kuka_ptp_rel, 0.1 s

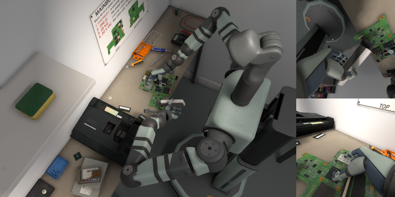R joints 96 55 40 111 -5 11 -45, 472 -151 767, -7 58 -81, 99 11 0, 46, tips 13 -1 106, 16 77 107, 5 38 53, -9 36 47. L joints 73 41 83 126 35 0 95, 311 -53 838, 9 -99 -11, 43 -6 90, 36, tips 16 -14 105, 17 -63 105, 3 -62 105, -10 -62 102. Torso joints 674. Base. Camera 130 523 1971, 24 -42 -87, -90 -44 -4

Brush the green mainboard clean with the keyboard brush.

R: GRIP(31.1)
L: PTP_REL {A1 0.62, A2 -0.54, A3 0.02, A4 -3.19, A5 -0.06, A6 -2.75, A7 -0.91}
L: GRIP(21.3)
L: SET_thumb({thumb_x -0.4, thumb_y 1.9, thumb_z 1.0})
